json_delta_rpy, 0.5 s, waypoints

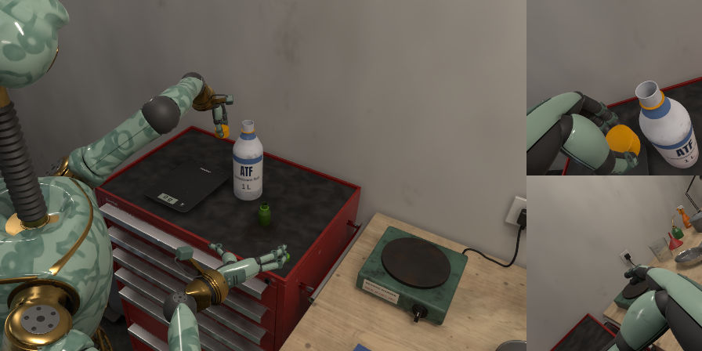R 410 35 219, 28 95 -15, 96 -28 2, 81, tips 12 -31 89, 18 110 90, 3 110 91. L 419 464 240, 20 -6 -98, -28 -96 0, 31, tips 13 -16 104, 18 -59 105, 3 -59 105. Camera 287 -627 867, 18 79 -58, 98 -21 2

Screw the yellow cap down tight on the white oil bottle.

{"right": {"position": {"x": -7.2, "y": 68.1, "z": -38.5}, "rotation": {"roll": 8.1, "pitch": -1.3, "yaw": -1.6}, "thumb": {"thumb_x": 0.1, "thumb_y": -0.2, "thumb_z": -0.2}, "middle": {"middle_x": 0.1, "middle_y": -0.3, "middle_z": 0.4}}, "left": {"position": {"x": 65.0, "y": 19.0, "z": 55.8}, "rotation": {"roll": -0.3, "pitch": 0.0, "yaw": 7.4}, "grip": 0.20, "thumb": {"thumb_x": 0.9, "thumb_y": -16.1, "thumb_z": -3.4}, "index": {"index_x": -0.8, "index_y": 11.5, "index_z": -2.9}, "middle": {"middle_x": 0.4, "middle_y": 6.4, "middle_z": -1.9}}}
